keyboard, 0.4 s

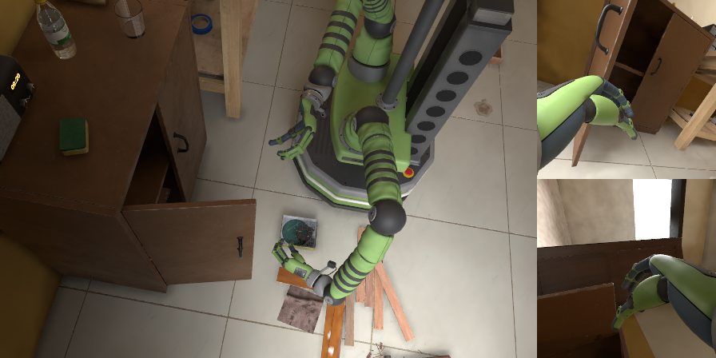R 82 1133 647, -76 37 -53, 31 -51 -80, 62, tips 15 2 145, 23 80 143, 6 79 143. L 147 1620 530, -23 46 86, 94 33 8, 23, tips 15 -23 147, 23 -61 144, 6 -61 144. Camera 2010, 4 90 44, 100 -5 0

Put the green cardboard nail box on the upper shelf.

R> r3 s53 i5 q4 j7 L> d26 f32 w22 k1 e13 j9 x1 thumb 0 4 0 index 0 -1 1
